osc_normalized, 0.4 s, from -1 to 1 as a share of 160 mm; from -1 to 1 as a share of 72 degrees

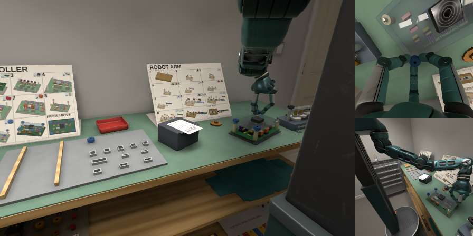R 431 -454 73, -1 0 -100, 78 63 -1, 20, tips 0 -17 152, 19 11 152, -15 9 152. Base. Camera -170 290 365, 83 -43 -36, -45 -89 3

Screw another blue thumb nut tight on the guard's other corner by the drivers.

[-0.001, 0.000, -0.004, -0.002, 0.000, 0.097, 0.69, 0.000, -0.071, 0.030, 0.069, 0.041, 0.029, -0.072, 0.044, 0.037, 0.000, 0.000, 0.000]
